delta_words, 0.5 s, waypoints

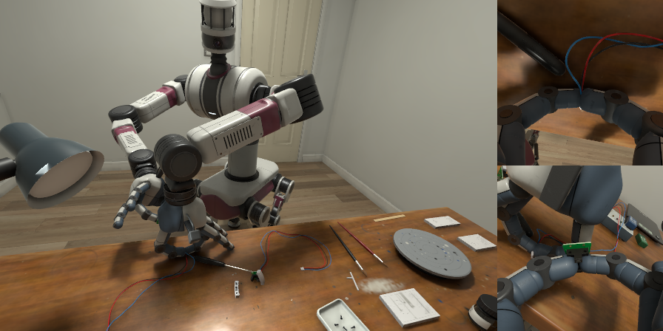R -175 334 410, 48 16 -86, -67 -57 -48, 1, tips 0 -11 129, 23 78 145, 0 7 130, -23 78 145. L -118 401 386, 0 100 0, -91 0 -42, 0, tips 0 8 129, 23 -98 133, 0 -4 131, -23 -98 133. Camera 403, 2 42 91, 100 -6 0

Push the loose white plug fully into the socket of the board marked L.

R right 0 close 1t500505498i500501500m500488492r500501500 L right 2 up 20 near 4 tipaway 0t500486490i500510507m500522483r500512508
